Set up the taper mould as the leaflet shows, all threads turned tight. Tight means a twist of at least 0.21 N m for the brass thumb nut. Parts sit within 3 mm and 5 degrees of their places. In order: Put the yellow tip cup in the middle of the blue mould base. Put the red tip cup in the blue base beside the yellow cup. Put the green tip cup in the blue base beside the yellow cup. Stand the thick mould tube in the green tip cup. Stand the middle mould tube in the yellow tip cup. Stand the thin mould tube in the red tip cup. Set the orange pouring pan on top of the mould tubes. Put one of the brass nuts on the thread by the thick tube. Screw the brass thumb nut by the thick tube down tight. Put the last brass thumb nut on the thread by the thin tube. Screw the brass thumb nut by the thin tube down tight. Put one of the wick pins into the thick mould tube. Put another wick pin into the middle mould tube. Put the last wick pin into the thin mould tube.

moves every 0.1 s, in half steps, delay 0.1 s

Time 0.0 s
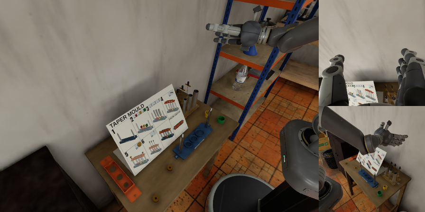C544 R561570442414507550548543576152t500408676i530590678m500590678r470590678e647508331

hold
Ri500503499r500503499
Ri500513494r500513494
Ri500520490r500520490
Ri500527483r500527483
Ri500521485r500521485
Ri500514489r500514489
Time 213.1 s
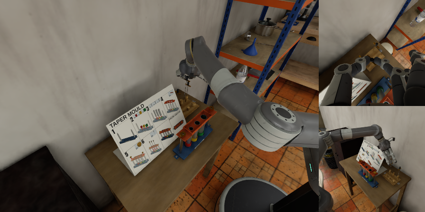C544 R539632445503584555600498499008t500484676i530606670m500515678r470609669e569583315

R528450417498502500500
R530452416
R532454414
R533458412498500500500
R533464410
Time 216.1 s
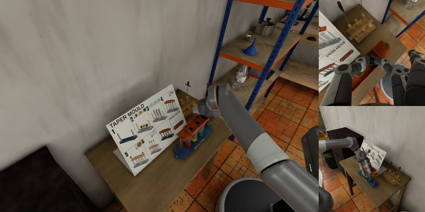C544 R556657400506584554600496496008t500484676i530606671m500515678r470609669e586601270

R500512500
R500508500
hold
hold
Rt500503499m500495498r500499500
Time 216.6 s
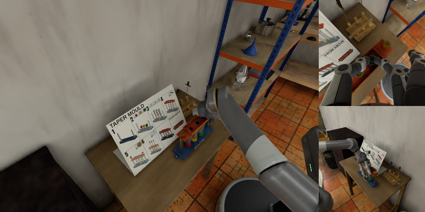C544 R556659400506584554600496496008t500484676i530606671m500515678r470609669e586602270

R502498500t500501500m500498500
Rt500499500m500501500r500501500
Rt500498500m500502500
Rt500496500m500503500
hold
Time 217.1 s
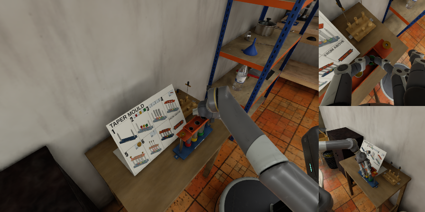C544 R556658400506584554600496496012t500482676i530606671m500517678r470610669e586602270

Rt500499500i500504497m500499500r500504497
R500486502t500496500i500511492m500503500r500505496
R499466504i500513491r500505496
R496456524i500513491r500513490
R494458552i500509493
R488464575500498500500i500505496
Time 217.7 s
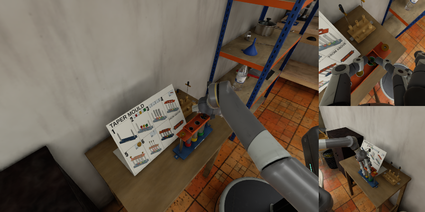C544 R555651403506584554600496496021t500477676i530621660m500521678r470616665e583596275

R488468587502494500500i500503498r500507493
R487470591504490501500e464482571
R487474593506486501500r500505496
R486480595506484501500
R486484595506484501500
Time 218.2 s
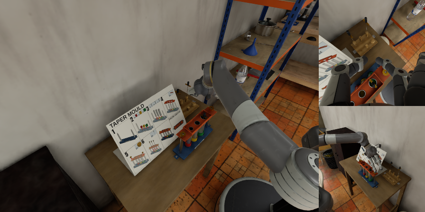C544 R552643428502583556600495504021t500476676i530625657m500521679r470623659e573589295

R486488595506482501500r500501499
R486492595508478503500
R486500597508476503500e487484577
R486506597510476504500
R487518591510472504500
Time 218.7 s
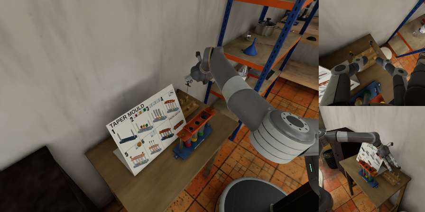C544 R548641454491580560597495522021t500476676i530624657m500521679r470625657e569583318

R489528581510468504500
R492536560509470506500e501492559
R496542534509476506500
R498534514508484503500
hold
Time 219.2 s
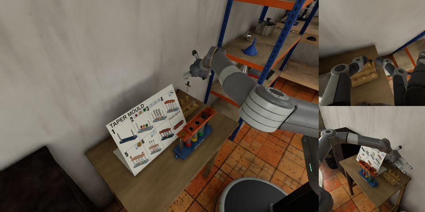C544 R545648471474575561590496544021t500476676i530624657m500521679r470625657e569581331

hold
R498502498
hold
hold
R498502498
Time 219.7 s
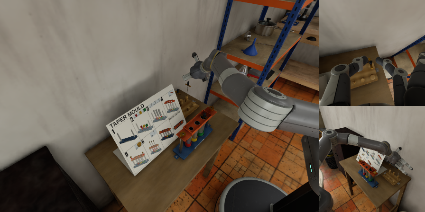C544 R545650471472574561589495546021t500476676i530624657m500521679r470625657e568582332

hold
hold
hold
R502516500t500501500m500499500
R502534500
R500540502
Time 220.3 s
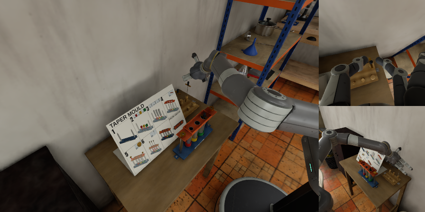C544 R545652471472574561589495546021t500476676i530624657m500521679r470625657e568582332

R500532502
R502524500
R502516500
R500508500
hold
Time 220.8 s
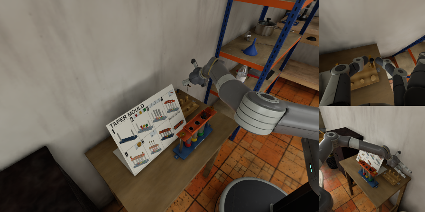C544 R545660471472574561589495546019t500477676i530624657m500520678r470625657e567587333

hold
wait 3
R502496500
hold
hold
hold
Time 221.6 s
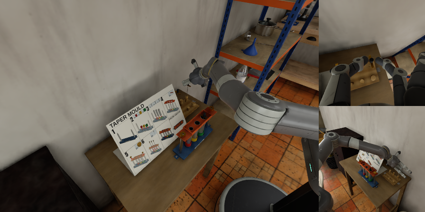C544 R545660471472574561589495546019t500477676i530624657m500520678r470625657e567587333

R500502500t500506500m500494500
hold
Rt500506500m500494500
Rt500506500m500494500
Rt500502499m500496498
R500498500t500504498i500497503m500492496r500496504
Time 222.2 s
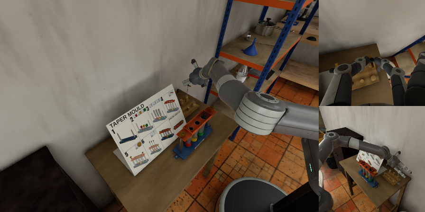C544 R545660471472574561589495546008t500483677i530624657m500515679r470625657e567587333

R500486500i500494505r500493506
R500470500t500505498i500493506r500493506
R502462500i500493506m500493498r500493506e504480501
R500462500i500493505r500493505e504482501
R500460500i500496503r500496503e506476501
